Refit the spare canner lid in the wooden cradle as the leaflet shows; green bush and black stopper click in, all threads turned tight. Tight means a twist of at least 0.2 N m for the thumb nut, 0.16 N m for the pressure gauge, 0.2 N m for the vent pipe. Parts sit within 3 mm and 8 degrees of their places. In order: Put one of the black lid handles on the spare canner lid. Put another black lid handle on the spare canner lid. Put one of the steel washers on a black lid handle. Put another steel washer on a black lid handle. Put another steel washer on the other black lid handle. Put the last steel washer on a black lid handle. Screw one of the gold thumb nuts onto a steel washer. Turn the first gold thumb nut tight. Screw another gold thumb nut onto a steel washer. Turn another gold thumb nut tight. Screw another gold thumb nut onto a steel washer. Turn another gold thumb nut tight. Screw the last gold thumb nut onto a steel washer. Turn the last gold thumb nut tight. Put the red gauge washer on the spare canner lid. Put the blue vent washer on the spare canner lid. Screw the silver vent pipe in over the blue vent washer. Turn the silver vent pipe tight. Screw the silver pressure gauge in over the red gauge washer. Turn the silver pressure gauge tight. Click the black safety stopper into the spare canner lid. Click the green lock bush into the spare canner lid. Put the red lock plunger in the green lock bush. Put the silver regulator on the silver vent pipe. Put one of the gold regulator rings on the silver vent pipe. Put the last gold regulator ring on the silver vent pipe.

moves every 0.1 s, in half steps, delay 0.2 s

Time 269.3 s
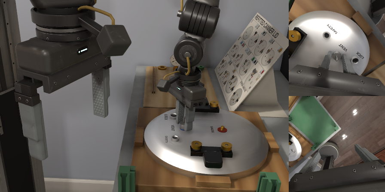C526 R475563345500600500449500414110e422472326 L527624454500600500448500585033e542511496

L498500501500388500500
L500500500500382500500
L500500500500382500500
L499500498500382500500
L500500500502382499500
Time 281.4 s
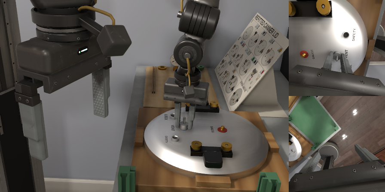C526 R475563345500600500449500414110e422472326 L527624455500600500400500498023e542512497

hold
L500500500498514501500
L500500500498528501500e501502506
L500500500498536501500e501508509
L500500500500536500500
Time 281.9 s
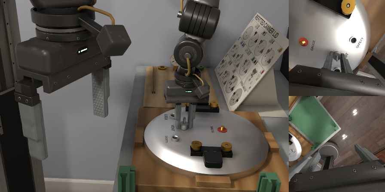C526 R475563345500600500449500414110e422472326 L527624455500600500400500495023e542512497

L500500500500536500500
L500500500500536500500
L500500500500536500500e500500500
L500500500500536500500e500506507
L500500500500536500500
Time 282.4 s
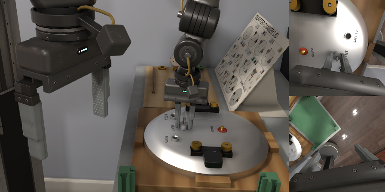C526 R475563345500600500449500414110e422472326 L527624455500600500404500528024e542512497

L500500500500534500500
L500500500500524500500
hold
hold
hold
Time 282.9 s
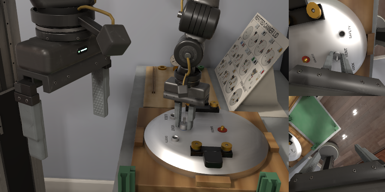C526 R475563345500600500449500414110e422472326 L527624455500600500412500547024e542512497

L500498500500502500510
hold
hold
L498500501
L498494501
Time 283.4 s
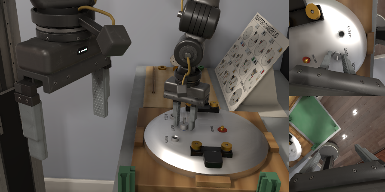C526 R475563345500600500449500414110e422472326 L527624455500600500412500548034e542512497

L498482501
L501464502500494500500
L501448502500484500500
L503446517500466500500
L506462545500446500500
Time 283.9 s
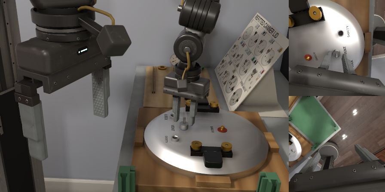C526 R475563345500600500449500414110e422472326 L527616455500600500409500542034e544507498

L511482575501426502505
L512494600501410502500
L514498611500400500500
L516500614500396500500
L514500616500396500500
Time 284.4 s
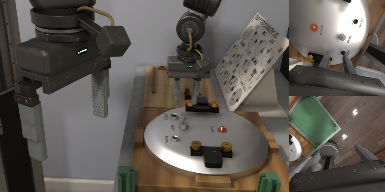C526 R475563345500600500449500414110e422472326 L530612473500600500402500481039e548507519

L515500613500396500500e492496622
L513500614500396500500
L515500613500396500500
L515502617501394502500
L516502614501396502500
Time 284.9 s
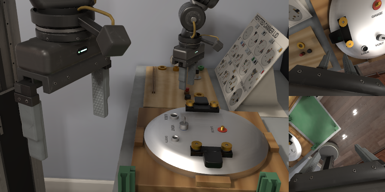C526 R475563345500600500449500414110e422472326 L534612502500600500455500411039e545506551

L515500617500394500500
L513500614500396500500e454478601
L512500617500394500500e451474593
L513500614500394500500
L511500615500394500500
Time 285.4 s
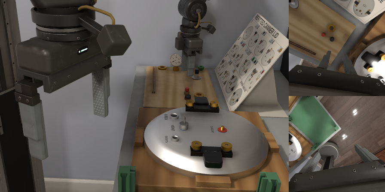C526 R475563345500600500449500414110e422472326 L538613531500600499543500410039e535502577

L510500616500396500500
L508500617501396502500
L507500615501396502500
L506500614500396500500
L502500616502394499500
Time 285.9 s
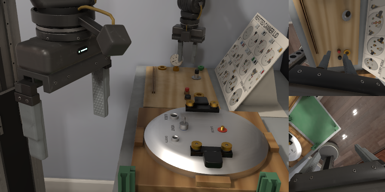C526 R475563345500600500449500414110e422472326 L540613559499600499598501478039e521496595

L497500614502396499500
L491500616500394500500
L486502616500396500500
L482506614500396500500
L482512602501406502500
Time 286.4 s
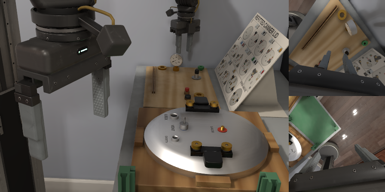C526 R475563345500600500449500414110e422472326 L539613588500600499577501564039e511490605

L485522579500424500500
L490526553500448500500
L495526526
L500518507502494499500
hold
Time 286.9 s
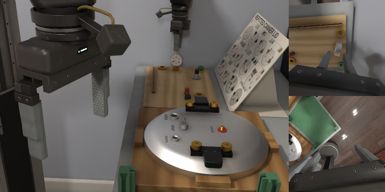C526 R475563345500600500449500414110e422472326 L536619606499600499530501595039e510491605

hold
L499500498500500500500
hold
L500500500
hold
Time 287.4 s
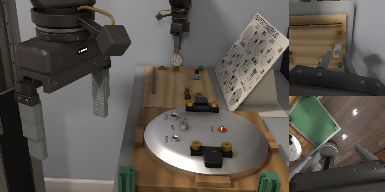C526 R475563345500600500449500414110e422472326 L536619606500600500530500595039e510492605

hold
L500516500
L500536500500502500500
L497560499e531548470
L499572498500504500500
L502566499
L498554501
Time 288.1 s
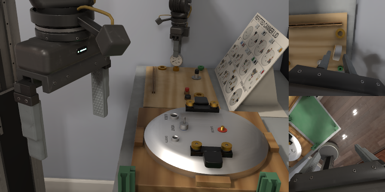C526 R475563345500600500449500414110e422472326 L536629606500600500531500595039e515500600

L498538501
L497526499
L498518501
L500516500
hold
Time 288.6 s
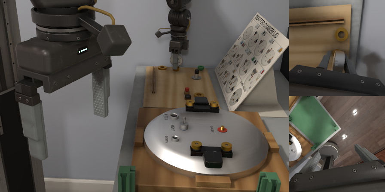C526 R475563345500600500449500414110e422472326 L536639606500600500532500595039e517510595

hold
hold
L500500500500500500479
hold
L500500500
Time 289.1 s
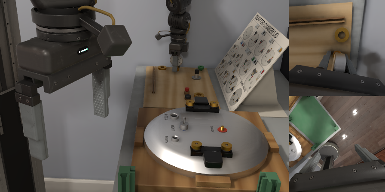C526 R475563345500600500449500414110e422472326 L536640606500600500532500595039e517511594

hold
hold
hold
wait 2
L500488500
L499476498500502500500
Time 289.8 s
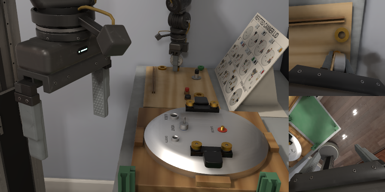C526 R475563345500600500449500414110e422472326 L536640606500600500532500595027e517511594

L501464486500508500500
L503460466500514500500
L508464437500520500500
L512470408500526500500
L514476384500532500500
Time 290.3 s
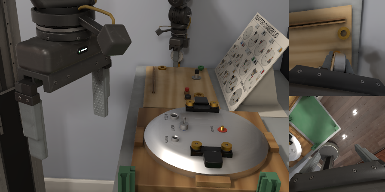C526 R475563345500600500449500414110e422472326 L537633600500600500540500592027e517503598

L515476371500534500500e529494475
L516476364500536500500
L516476364500536500500
L514478365500536500500
L516476361498536501500
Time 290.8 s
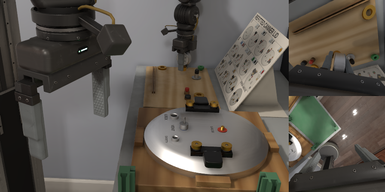C526 R475563345500600500449500414110e422471326 L541626565500600500567500574027e523502592

L516476364499534503500e553514430
L517476363500534500500e557510421
L517478363500536500500
L516478364500536500500
L515476362500536500500
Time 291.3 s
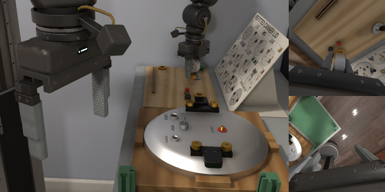C526 R475563345500600500449500414110e422472326 L544621534500600500585500553027e536505575

L514476365500536500500
L515474362500536500500e542502381
L515476362500536500500e538494374
L516476364502534499500e529492375
L515476362500536500500
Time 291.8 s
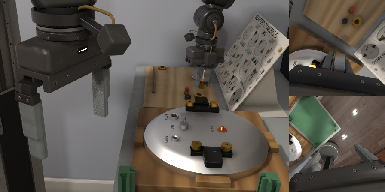C526 R475563345500600500449500414110e422472326 L548615500500600500597500524027e546506547

L516474361500536500500
L517476366500536500500
L515478371499534498500
L514486384499530498500
L510500405499524498500e484496400
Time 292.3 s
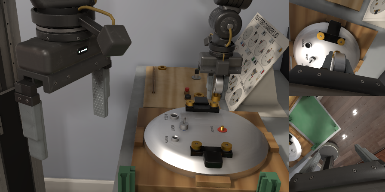C526 R475563345500600500449500414110e422472326 L552610464500600500600500491027e548505516

L508514432500516500500e481506423
L504520465500510500500
L500518488
L500510500
hold
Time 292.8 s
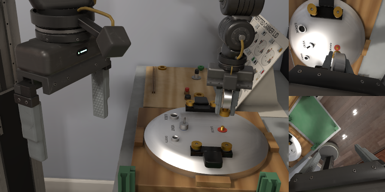C526 R475563345500600500449500414110e422472326 L553613451500600500598500480027e544507500

hold
hold
hold
hold
hold
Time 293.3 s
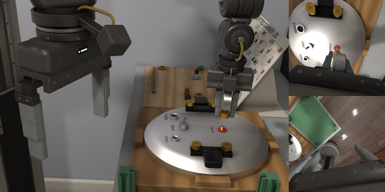C526 R475563345500600500449500414110e422472326 L553613452500600500598500480027e544507500

hold
hold
L501516506500498500500
L502532511500496500500
L501540509
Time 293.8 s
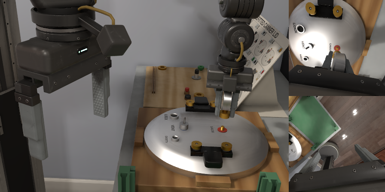C526 R475563345500600500449500414110e422472326 L553615452500600500598500481027e544508500

L500532504
L499520503
L500506500
hold
hold
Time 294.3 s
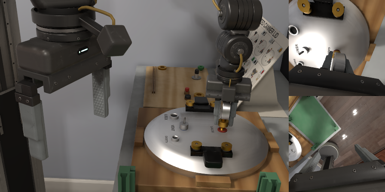C526 R475563345500600500449500414110e422472326 L554621453500600500598500482027e542513500

hold
L500502500
L498506501
L498510501
L498510501
L500508500
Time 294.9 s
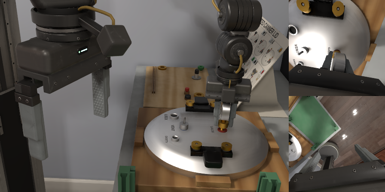C526 R475563345500600500449500414110e422472326 L553622453500600500598500482027e542513499

L501504502
hold
hold
hold
L501500502500524500500
L501500502500552500500
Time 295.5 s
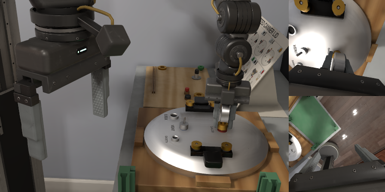C526 R475563345500600500449500414110e422472326 L553623453500600500598500482027e542514499

L501500502500586500500
L501498502500604500500
L501498502500590500500
L501498502500564500500
L501498502500546500500e501498497
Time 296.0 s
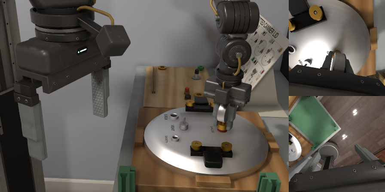C526 R475563345500600500449500414110e422472326 L553623453500600500571500430027e542510496

L501498502500542500500
L501498502500542500500e499502503
L501498502500548500500
L501498502500574500500e501500502
L501498502500602500500e501500502
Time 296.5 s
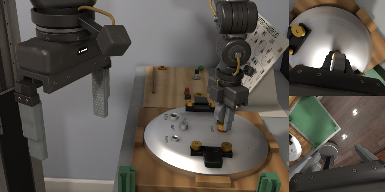C526 R475563345500600500449500414110e422472326 L553623453500600500533500405027e542510496

L501498502500620500500e501500502
L501498502500626500500e500498500
L501498502500626500500e500500500
L501498502500628500500e500500500
L501498502500628500500e501498502
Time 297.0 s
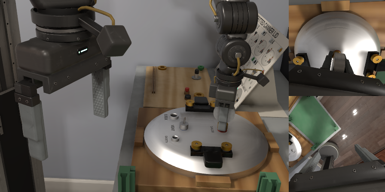C526 R475563345500600500449500414110e422472326 L553623453500600500449500414027e542510496

L501498502500620500500
L501498502500592500500e501498502
L501498502500564500500
L501498502500546500500e500504504
L501498502500542500500
